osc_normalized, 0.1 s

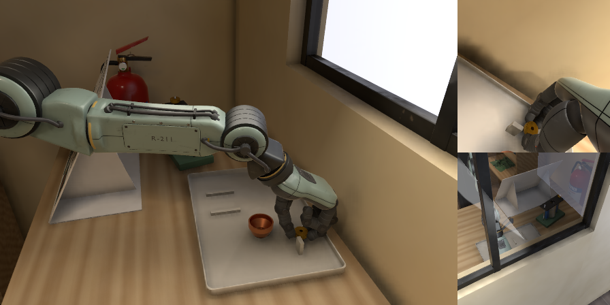R 856 -158 823, 0 0 -100, 100 -10 0, 19, tips 20 35 148, 31 73 150, 7 74 149, -13 50 68. Camera 590 -630 1289, 21 85 -49, 97 -24 0

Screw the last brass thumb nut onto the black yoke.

[0.001, 0.000, 0.018, 0.000, 0.000, 0.000, 0.93, 0.000, 0.000, 0.000, 0.000, 0.000, 0.000, 0.000, 0.000, 0.000, -0.003, 0.006, -0.002]
